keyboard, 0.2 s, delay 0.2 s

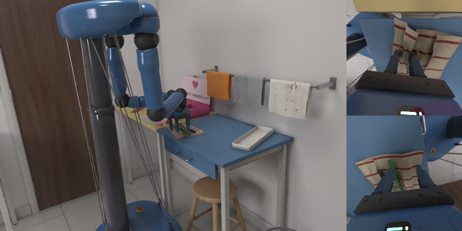R 18 594 1679, 0 100 0, -93 0 -37, 62. L -39 627 1806, 0 100 0, 93 0 36, 30. Base. Camera 1431, -2 29 96, 100 7 0

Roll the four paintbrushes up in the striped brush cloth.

L> a2 s1 z16
